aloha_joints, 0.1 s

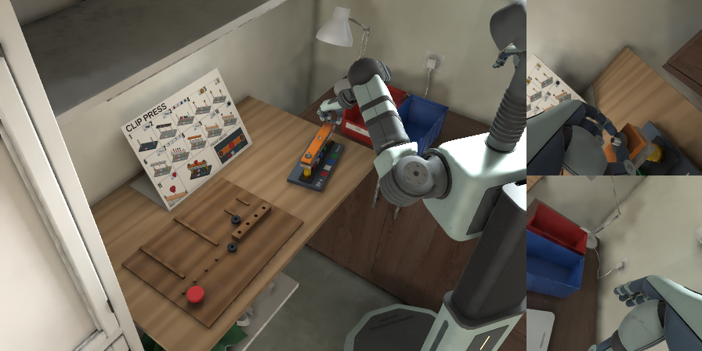R joints 171 67 44 117 79 -12 -45, 428 -350 317, 0 0 -100, 100 0 0, 81, tips 13 -10 103, 18 89 104, 3 90 105, -11 90 102. L joints 118 2 40 79 66 -4 28, 598 161 119, 0 0 -100, -69 -72 0, 11, tips 14 -23 91, 15 -54 92, 5 -38 54, -8 -35 49. Torso joints 754. Base. Camera -574 757 1091, 70 -21 -69, -30 -95 0
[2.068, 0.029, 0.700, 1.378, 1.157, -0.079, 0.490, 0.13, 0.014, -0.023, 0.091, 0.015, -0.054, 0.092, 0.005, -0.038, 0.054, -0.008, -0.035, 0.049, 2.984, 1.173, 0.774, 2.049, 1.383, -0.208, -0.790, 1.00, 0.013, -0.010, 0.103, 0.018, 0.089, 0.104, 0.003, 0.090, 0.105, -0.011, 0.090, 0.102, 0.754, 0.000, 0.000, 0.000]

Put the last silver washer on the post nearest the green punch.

[2.060, 0.028, 0.697, 1.374, 1.152, -0.074, 0.492, 0.00, 0.014, -0.026, 0.089, 0.016, -0.050, 0.090, 0.005, -0.037, 0.054, -0.008, -0.035, 0.049, 2.985, 1.174, 0.774, 2.049, 1.383, -0.208, -0.790, 1.00, 0.013, -0.010, 0.103, 0.018, 0.089, 0.104, 0.003, 0.090, 0.105, -0.011, 0.090, 0.102, 0.754, 0.000, 0.000, 0.000]
